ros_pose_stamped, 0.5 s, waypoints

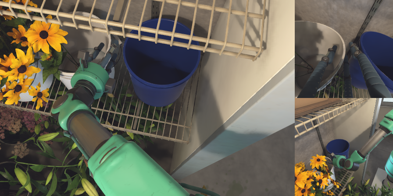R 577 -670 237, -8 -91 -41, -56 -30 77, 49. Camera 363 -232 1065, 6 -33 -94, -98 -20 1
pose: {position: {x: 0.5769, y: -0.6698, z: 0.2370}, orientation: {x: 0.795, y: -0.267, z: 0.129, w: 0.529}}
gripper: {position: 0.0489}

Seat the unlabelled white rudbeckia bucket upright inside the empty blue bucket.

pose: {position: {x: 0.5769, y: -0.6698, z: 0.2190}, orientation: {x: 0.749, y: -0.374, z: 0.204, w: 0.507}}
gripper: {position: 0.0002}
